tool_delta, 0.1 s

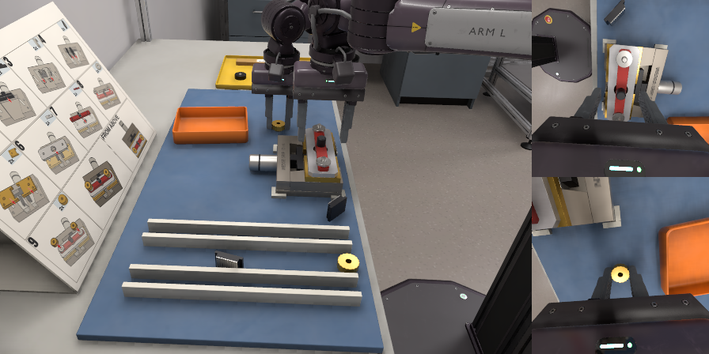R 34 421 778, 0 100 0, -100 0 5, 27. L 104 358 624, 0 100 -1, -100 0 4, 62. Base. Camera 450, 1 59 81, 100 -2 0

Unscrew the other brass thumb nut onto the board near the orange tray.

R500500501500500500473 L500501515500500500500 B500500500
